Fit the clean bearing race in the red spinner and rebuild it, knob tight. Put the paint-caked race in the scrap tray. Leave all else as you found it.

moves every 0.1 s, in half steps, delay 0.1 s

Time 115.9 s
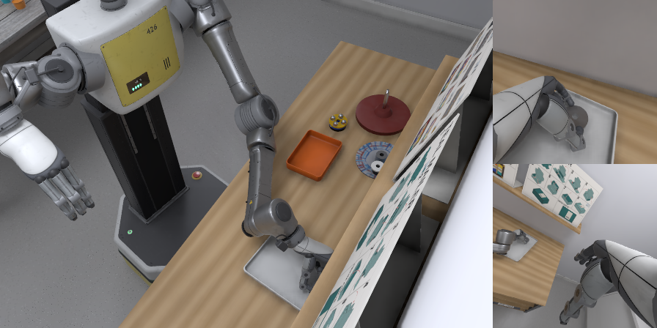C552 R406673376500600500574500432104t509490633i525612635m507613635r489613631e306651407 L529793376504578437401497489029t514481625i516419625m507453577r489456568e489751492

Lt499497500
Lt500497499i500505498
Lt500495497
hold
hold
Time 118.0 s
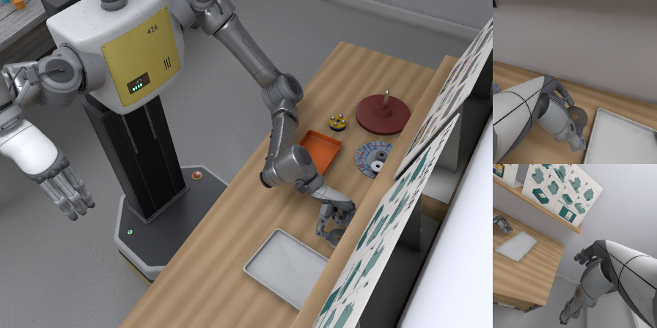C552 R406673376500600500574500432104t509490633i525612635m507613635r489613631e306650408 L542779408501578437400497495028t515480623i517420624m507452568r489453561e509760525

L544482605500506500500t500487497e533498599
L544482605500506500500t500487497e531490600
L542480603500506500500t500487497e527486598
L542480603500506500500t500487497e523482600
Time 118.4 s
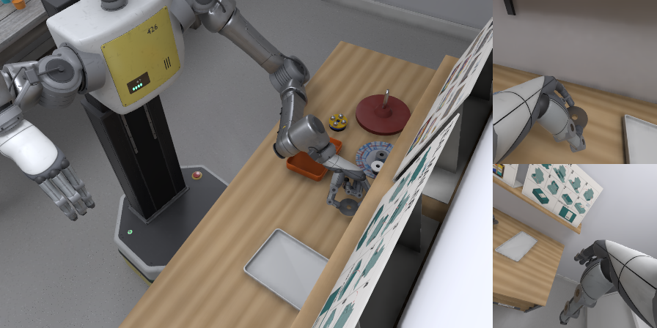C552 R406673376500600500574500432104t509490633i525612635m507613635r489613631e306650408 L551775429498578437400498500028t515480623i517421624m507452568r489453561e515760546

L541480602500506500500t500487497e521478598
L541482602500506500500t500487497i502514495e517472600
L542482600499506501500t500487497e514466599
L544480602499506501500t500487497
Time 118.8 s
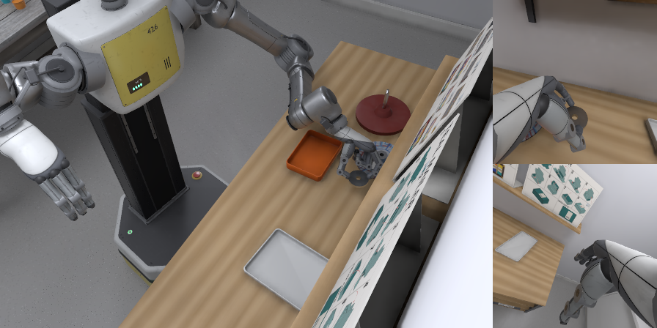C552 R406673376500600500574500432104t509490633i525612635m507613635r489613631e306650408 L560772450496578437400498504028t515480623i517421624m507452568r489453561e520756568

L541480602501506501500t500487497
L541480602500506500500t500487497
L542480600500506500500t500487497e500442593
L541480602500506500500t500487497e497434590
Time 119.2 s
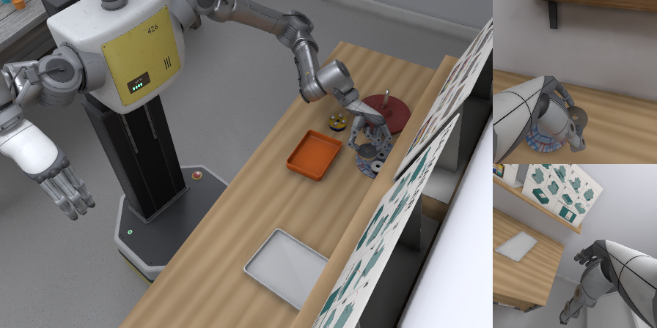C552 R406673376500600500574500432104t509490633i525612635m507613635r489613631e306650408 L569768471492577437400497508028t515480623i517421624m507452568r489453561e520747589

L541480602500506500500t500487497e493432586
L541480602500506500500t499487497e491430580
L541480602501506499500t499487497e491422575
L541480599501504499500t499487498e490416568
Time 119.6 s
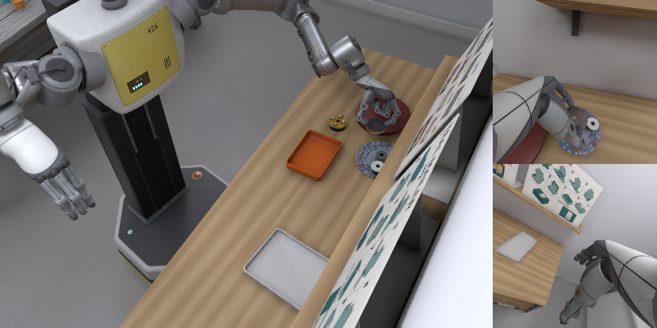C552 R406673376500600500574500432104t509490633i525612635m507613635r489613631e306650408 L578764493489577438401497513028t515480623i517421624m507452568r489453561e519732608

L540482595500504500500t499487498
L536484590500504500500t499486497
L532488580500504500500t499486497
L528490570t499486497
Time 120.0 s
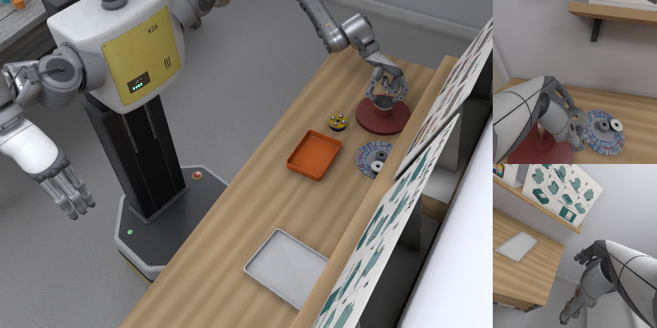C552 R406673376500600500574500432104t509490633i525612635m507613635r489613631e306651407 L585761510487578438401497516028t514481623i517421623m507452568r489453561e516715621

L522492559500504500500t499486497
L518498549t499486497
L512508533t499486497
L505514520503500500500t499486497
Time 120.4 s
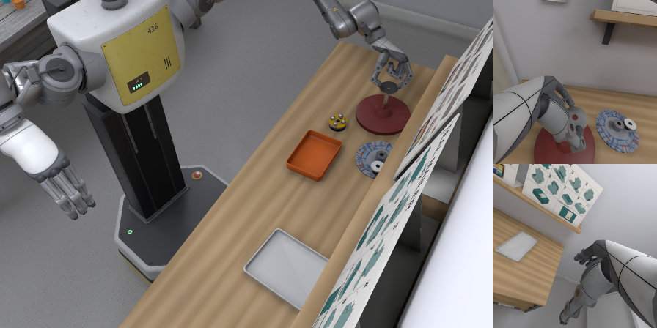C552 R406673376500600500574500432104t509490633i525612635m507613635r489613631e307651407 L592760525485577438402497519028t514481623i517421623m507452568r489453561e515702626

L500510508t499486497
Lt499486497
Lt499486497
Lt499486497
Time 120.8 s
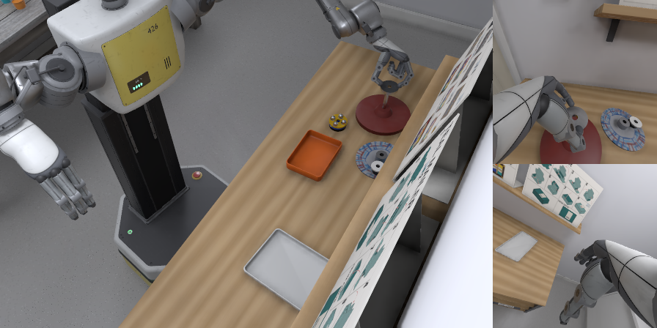C552 R406673376500600500574500432104t509490633i525612635m507613635r489613631e307651407 L593762528485578439402497519028t514481623i517421623m507452568r489453561e515701626

Lt499486497
Lt499486497
L496498501t499486497
L494498500t499486497
L496496498t499486497
Lt499486497
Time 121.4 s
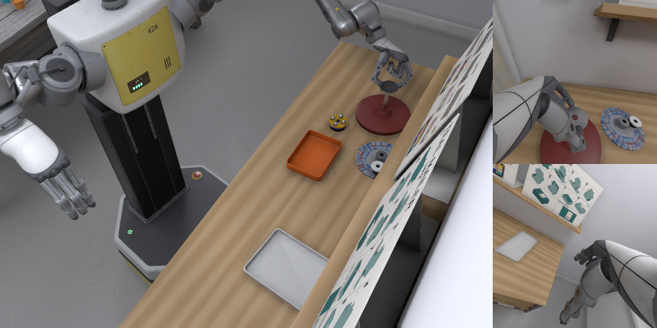C552 R406673376500600500574500432104t509490633i525612635m507613635r489613631e307651407 L592762528485578439402497519028t514481623i517421623m507452568r489453561e515701626

Lt499486497
L497498500499500499500t499486497
L497502500t499486497
L496508501t499486497
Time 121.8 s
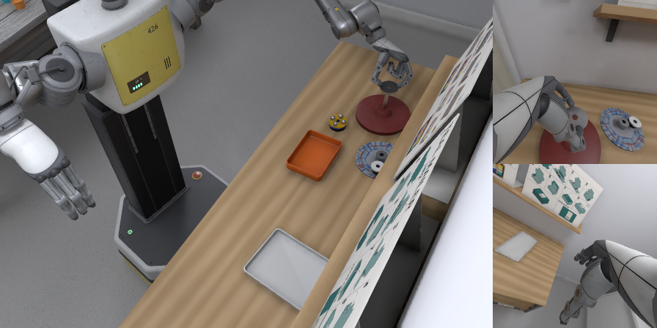C552 R406673376500600500574500432104t509490633i525612635m507613635r489613631e307651407 L592762527486578439402497519028t514481623i517421623m507452568r489453561e515702626

L497512500t499486497
L497516500t499486497
L499516501t499486497
L499514501t499486497
